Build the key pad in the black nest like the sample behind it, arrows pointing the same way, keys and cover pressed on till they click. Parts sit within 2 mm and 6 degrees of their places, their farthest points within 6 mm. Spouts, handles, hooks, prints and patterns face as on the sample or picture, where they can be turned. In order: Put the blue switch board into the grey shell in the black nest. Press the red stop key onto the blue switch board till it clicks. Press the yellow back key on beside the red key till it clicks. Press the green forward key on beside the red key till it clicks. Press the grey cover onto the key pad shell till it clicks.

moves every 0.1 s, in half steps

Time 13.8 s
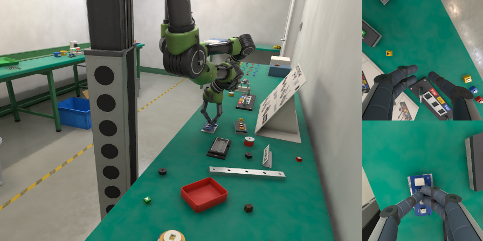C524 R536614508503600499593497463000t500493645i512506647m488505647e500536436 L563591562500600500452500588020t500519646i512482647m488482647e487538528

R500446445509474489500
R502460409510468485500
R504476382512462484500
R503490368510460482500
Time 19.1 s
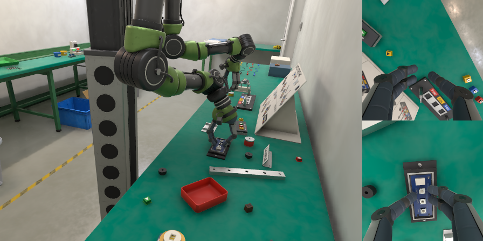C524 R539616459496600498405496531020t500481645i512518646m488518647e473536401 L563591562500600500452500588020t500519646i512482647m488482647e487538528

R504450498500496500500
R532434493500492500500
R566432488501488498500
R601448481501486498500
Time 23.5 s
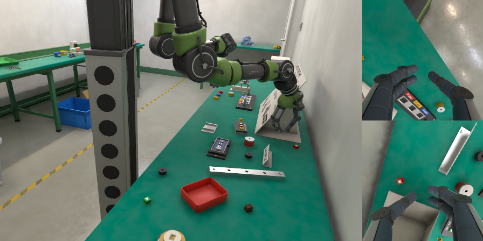C524 R602602470500600500402500482020t500481645i512518646m488518647e507536428 L545593582500600500452500588020t500519646i512482647m488482647e479538523

hold
hold
B499496500
B495485500
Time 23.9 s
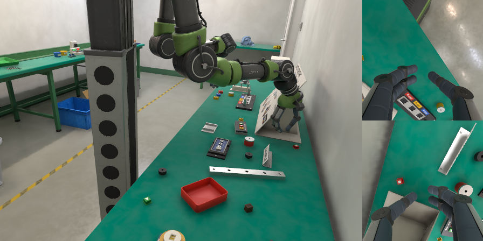C524 R601602469500600500402500482020t500481645i512518646m488518647e507536428 L545593582500600500452500588020t500519646i512482647m488482647e479538522

B490470500
B486457501
B485452501
B485454500
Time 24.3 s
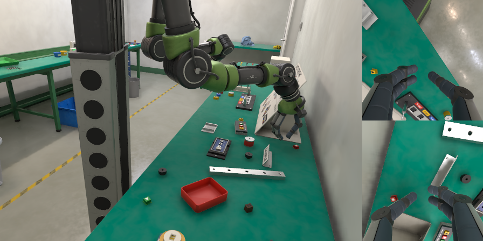C524 R595602450500600500402500482020t500481645i512518646m488518647e501536412 L538592563500600500451500587020t500519646i512482647m488482647e473538506

B488465500
B494480500
hold
hold
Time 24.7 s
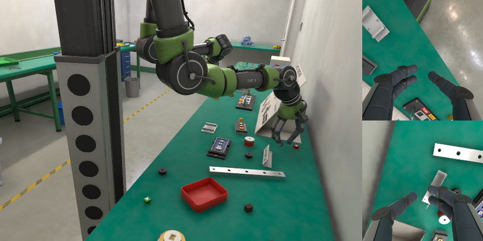C524 R592602443500600501402501482020t500481645i512518646m488518647e498536402 L536593555500600501452500587020t500519646i512482647m488482647e470538496

hold
L497498497
hold
hold
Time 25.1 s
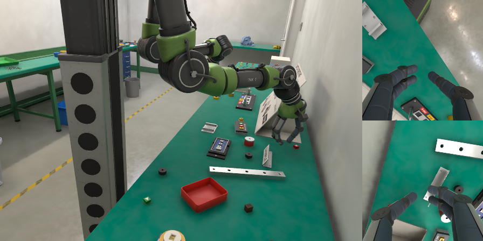C524 R593602445500600500402500482020t500481645i512518646m488518647e498536402 L536593557500600500451500587020t500519646i512482647m488482647e470538497

hold
hold
hold
hold
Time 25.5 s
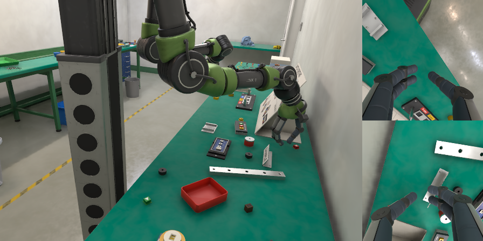C524 R593602444500600500402500482020t500481645i512518646m488518647e498536402 L536593556500600500451500587020t500519646i512482647m488482647e470538497

hold
hold
hold
hold
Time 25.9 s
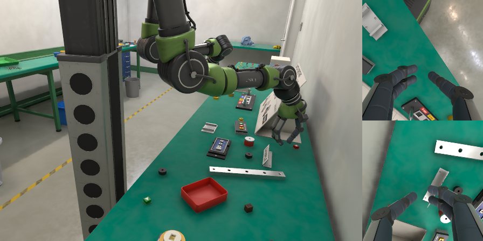C524 R593602444500600500402500482020t500481645i512518646m488518647e498536402 L536593556500600500451500587020t500519646i512482647m488482647e470538497

R498498499e500508500 L498498499e502508501
Re500518500 L500498500e502518501
R500496500e498528499 Le502528501
Re498538499 L498496499e503538503
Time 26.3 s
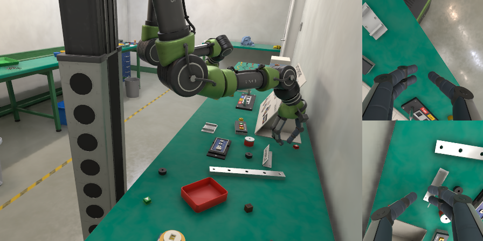C524 R593602444500600500402500482020t500481645i512518646m488518647e498538402 L536593556500600500451500587020t500519646i512482647m488482647e470540497

Re498544499 Le503544503
Re500548500 Le506550502
Re500550500 Le507552504
Re502550501 Le507550504
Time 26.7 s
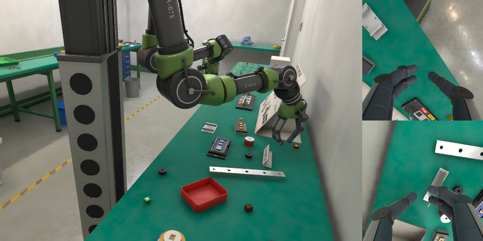C524 R593602444500600500402501482020t500481645i512518646m488518647e498545402 L536593556500600500451500587020t500519646i512482647m488482647e471547497

R498500499e502546501 Le509548505
Re502538501 L498500499e507540504
R498500499e502530501 Le507532504
Re502520501 L498500499
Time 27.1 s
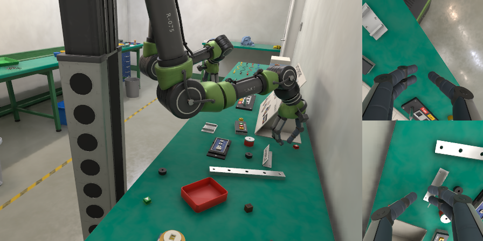C524 R593602444500600500402500482020t500481645i512518646m488518647e498552402 L536593556500600500452500587020t500519646i512482647m488482647e472554498

hold
hold
hold
R520504520500498500500
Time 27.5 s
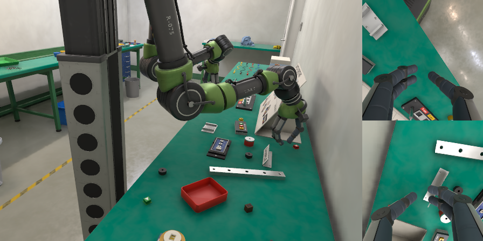C524 R593602444500600500402500482020t500481645i512518646m488518647e498554402 L536593556500600500451500587020t500519646i512482647m488482647e472556498

R543508542499496502500
R566512567499494502500
R580516579500492503500
R586518587500492503500
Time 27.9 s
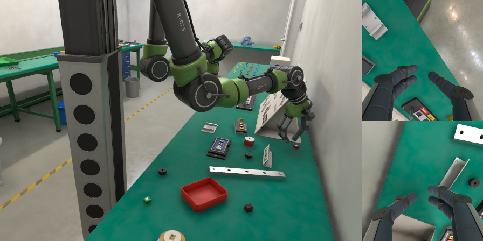C524 R604605455499600500402499478020t500481645i512518646m488518647e509550409 L536593556500600500451500587020t500519646i512482647m488482647e472556498

R586520587502492501500
R578528578500492500500
R564538566500492500500
R543548545500494500500
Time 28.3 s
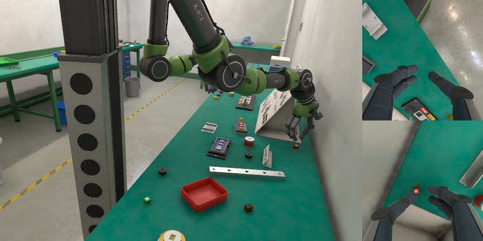C524 R617610468497600499404497474020t500481645i512518646m488518647e525539420 L536593556500600500451500587020t500519646i512482647m488482647e472556498

R525552527500494500500
R509540511
hold
hold
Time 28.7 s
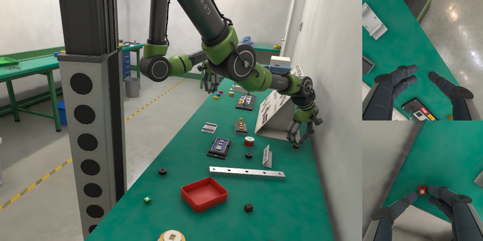C524 R619616470497600499404497472020t500481645i512518646m488518647e532532424 L536593556500600500451500587020t500519646i512482647m488482647e472556498

hold
hold
R497504497t500504500i500496500m500495500
R497510497
R498512499t500504500i500496500m500494500
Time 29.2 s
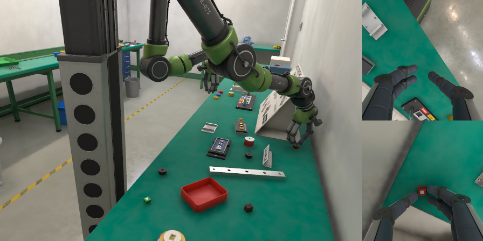C524 R619617470497600499404497472015t500483645i512516646m488515647e532532424 L536593556500600500451500587020t500519646i512482647m488482647e472556498

R498508499t500504500i500495500m500494500
R498504499503500500500t500504500m500494500
Rt500504500i500495500m500494499
Rt500504500i500495500m500494499
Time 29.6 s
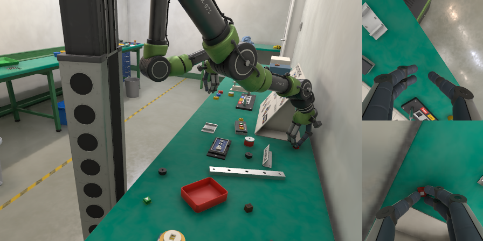C524 R619618470497600499404497472006t500487645i512512646m488509647e533532424 L536593556500600500451500587020t500519646i512482647m488482647e472556498

Rt500505500i500495500m500498500
Rt500505500i500495500m500499500
Rt500505500i500499500
Rt500501499i500498499m500496499
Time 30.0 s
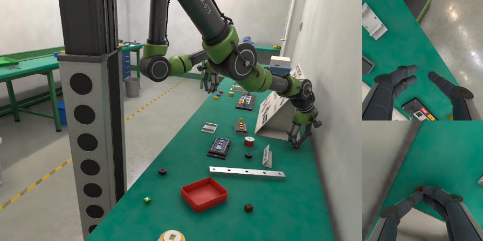C524 R619618470498600500404498472000t500491646i512508647m488508647e533532424 L536593556500600500451500587020t500519646i512482647m488482647e472556498

Rt500504497i500495497m500494497
Rt500505497m500493497
hold
R497492497i500495498
R497480497500502500500
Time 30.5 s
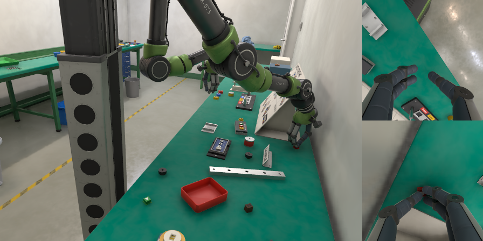C524 R619618470497600500404497472000t500491645i512508647m488508647e533532424 L536593556500600500451500587020t500519646i512482647m488482647e472556498

R491458498500506500500
R477434496500512500500
R447428494500520500500
R407442491500526500500
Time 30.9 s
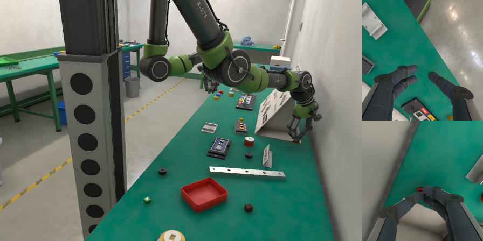C524 R617611470497600500403498476000t500491645i512508647m488508647e527537422 L536593556500600500451500587020t500519646i512482647m488482647e472556498

R376464491500528500500
R360482488500530500500
R353492487500530500500
R353498487500530500500
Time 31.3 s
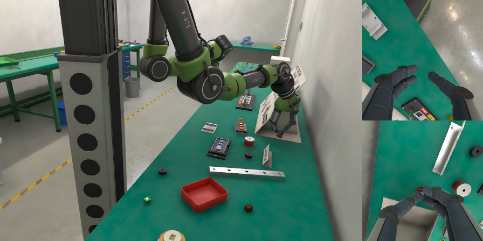C524 R595605468498600501400498493000t500491645i512508647m488508647e509548415 L536593556500600500451500587020t500519646i512482647m488482647e472556498

R352500488499530502500
R352500488499530502500
R352500488499530502500
R350500487500530500500
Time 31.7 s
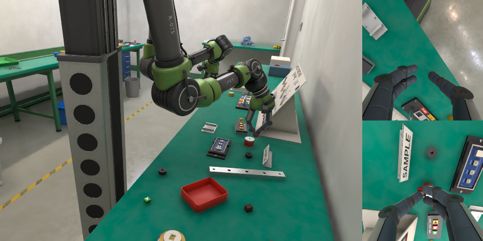C524 R571605466498600501401498510000t500491645i512508647m488508647e493554407 L536593556500600500451500587020t500519646i512482647m488482647e472556498

R354502488500528500500
R359504486502528501500
R377514489502526501500
R406528490500522503500
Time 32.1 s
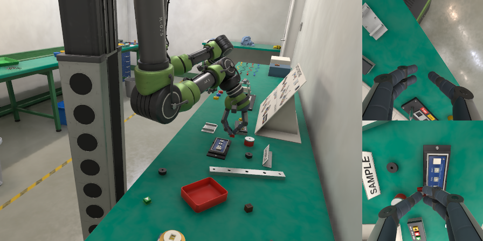C524 R548606464499600502403499526000t500491645i512508647m488508647e482556398 L536593556500600500451500587020t500519646i512482647m488482647e472556498

R439534495499516502500
R469524497
R486512498
hold
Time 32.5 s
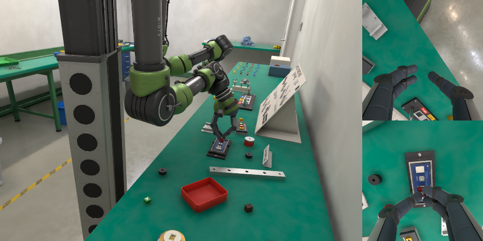C524 R541610464499600501406498533000t500491645i512508647m488508647e480556395 L536593556500600500451500587020t500519646i512482647m488482647e472556498

hold
hold
R497506497
R496514499501500498500
R496516499
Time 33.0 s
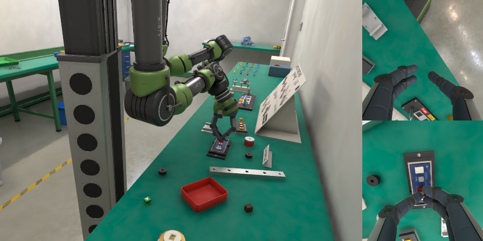C524 R541611464498600501406498533000t500491645i512508647m488508647e480556395 L536593556500600500451500587020t500519646i512482647m488482647e472556498

R497514500
R498512499
R498512499
R498512499
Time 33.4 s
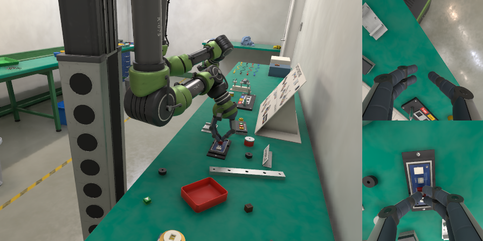C524 R541613464499600502406499533000t500491645i512508647m488508647e480556395 L536593556500600500451500587020t500519646i512482647m488482647e472556498

R497516497
R497516497
hold
hold
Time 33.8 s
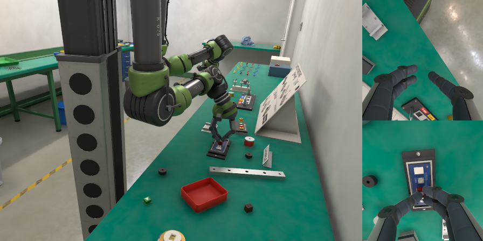C524 R541613464500600502406499533000t500491645i512508646m488508647e480556395 L536593556500600500451500587020t500519646i512482647m488482647e472556498

hold
R497504497t500504498i500496498m500495497 L509518508500494500500
R498494496t500499500i500502500m500501499 L520536517500488500500
R497478495499504502500t500492500i500508500m500508499 L526550522500484500500
R496462489500508500500t500490501i500510501m500510500 L526550522500484500500
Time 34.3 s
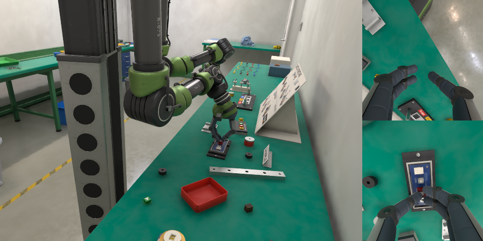C524 R540613464499600501406499533003t500489645i512510646m488509646e480556395 L539598558500600500447500585020t500519646i512482647m488482647e475556500

R489456464500520500500 L515534516500488500500
R480460435500532500500
R471468411500542500500i500502500
R467476398500548500500
